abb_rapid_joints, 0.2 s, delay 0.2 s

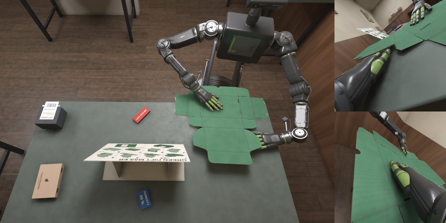R joints 59 65 -70 115 99 -38 -31, 432 -144 737, 11 26 -96, 37 88 29, 33, tips 55 103 75, 27 146 94, 5 157 98, -16 147 95, -39 121 88. L joints 66 30 -56 44 121 -68 -77, 632 166 736, 12 -41 -91, -27 87 -42, 29, tips 55 -104 75, 26 -143 98, 4 -153 102, -17 -145 98, -40 -123 85. Torso joints 226. Base. Camera 1069 -276 1763, -45 -10 -89, -22 97 1
T_ROB_R: MoveAbsJ [58.8,64.6,-69.9,114.8,99.2,-38.2,-31.3], vmax, fine, tool0;
T_ROB_R: g_MoveTo 32.8;
T_ROB_R: Set_thumb [55.1,103.4,74.7];
T_ROB_R: Set_index [26.8,145.8,94.3];
T_ROB_R: Set_middle [4.7,156.7,97.8];
T_ROB_R: Set_ring [-16.5,146.8,95.5];
T_ROB_R: Set_little [-39.5,121.1,87.6];
T_ROB_L: MoveAbsJ [66.3,30.2,-56.2,44.4,120.6,-67.9,-77.5], vmax, fine, tool0;
T_ROB_L: g_MoveTo 29.1;
T_ROB_L: Set_thumb [55.3,-103.8,74.8];
T_ROB_L: Set_index [26.2,-142.7,97.8];
T_ROB_L: Set_middle [4.3,-153.0,102.3];
T_ROB_L: Set_ring [-17.3,-144.6,97.6];
T_ROB_L: Set_little [-39.7,-122.9,85.2];
Set_torso [226.5];
Set_base [0.0,0.0,0.0];

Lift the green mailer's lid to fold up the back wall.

T_ROB_R: MoveAbsJ [59.4,63.8,-70.9,114.2,97.8,-40.1,-29.7], vmax, fine, tool0;
T_ROB_R: g_MoveTo 17.4;
T_ROB_R: Set_thumb [55.2,103.4,74.7];
T_ROB_R: Set_index [26.9,143.8,96.3];
T_ROB_R: Set_middle [3.6,150.5,105.0];
T_ROB_R: Set_ring [-19.5,145.8,95.5];
T_ROB_R: Set_little [-40.4,123.1,83.6];
T_ROB_L: MoveAbsJ [68.8,28.3,-57.6,43.9,118.8,-68.7,-75.3], vmax, fine, tool0;
T_ROB_L: g_MoveTo 29.9;
T_ROB_L: Set_thumb [55.4,-103.3,74.5];
T_ROB_L: Set_index [27.2,-143.7,95.8];
T_ROB_L: Set_middle [4.3,-153.1,102.2];
T_ROB_L: Set_ring [-17.3,-144.5,97.7];
T_ROB_L: Set_little [-40.4,-123.5,85.2];
Set_base [0.1,-0.2,0.0];
